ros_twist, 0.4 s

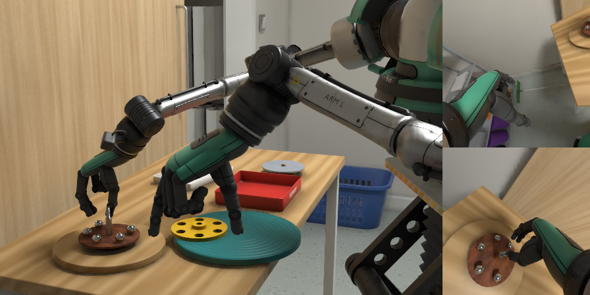R 611 -228 874, -1 -1 -100, 91 -42 -1, 26, tips 15 26 125, 24 67 125, 7 68 126, -9 40 66, -22 39 60. L 421 200 1002, 0 0 -100, -100 0 0, 64, tips 15 7 124, 15 -100 125, 6 -44 74, -10 -40 66, -21 -39 60. Base. Camera 423 933 1292, -5 -97 -25, -100 5 -1

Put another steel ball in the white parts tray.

right_twist: {linear: {x: 0.004, y: -0.004, z: -0.028}, angular: {x: 0.00, y: 0.00, z: 0.00}}
right_gripper: {position: 0.026}
right_thumb: {thumb_x: 0.000, thumb_y: 0.000, thumb_z: 0.000}
right_index: {index_x: 0.000, index_y: 0.000, index_z: 0.000}
right_middle: {middle_x: 0.000, middle_y: 0.000, middle_z: 0.000}
right_ring: {ring_x: 0.000, ring_y: 0.000, ring_z: 0.000}
right_little: {little_x: 0.000, little_y: 0.000, little_z: 0.000}
left_twist: {linear: {x: 0.000, y: 0.000, z: 0.000}, angular: {x: 0.00, y: 0.00, z: 0.00}}
left_gripper: {position: 0.064}
left_thumb: {thumb_x: 0.000, thumb_y: 0.000, thumb_z: 0.000}
left_index: {index_x: 0.000, index_y: 0.000, index_z: 0.000}
left_middle: {middle_x: 0.000, middle_y: 0.000, middle_z: 0.000}
left_ring: {ring_x: 0.000, ring_y: 0.000, ring_z: 0.000}
left_little: {little_x: 0.000, little_y: 0.000, little_z: 0.000}
cmd_vel: {linear: {x: 0.000, y: 0.000}, angular: {z: 0.000}}
